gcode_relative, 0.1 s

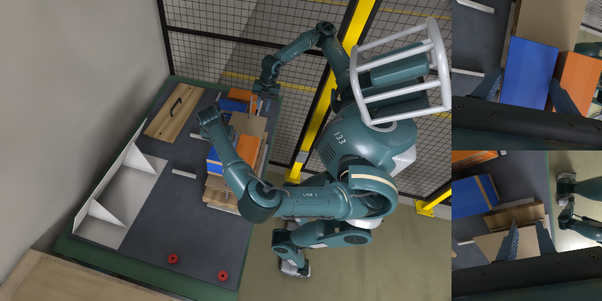R 391 -222 191, 1 8 -100, -100 1 -1, 30. L 490 63 239, -11 -34 -93, -99 0 12, 78. Base. Camera 322 648 985, 16 -59 -79, -96 -28 1

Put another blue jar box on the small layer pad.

T2 G91 G1 X1.1 Y0.4 Z4.5 A-0.1 B0.8 C0.0 S77.8
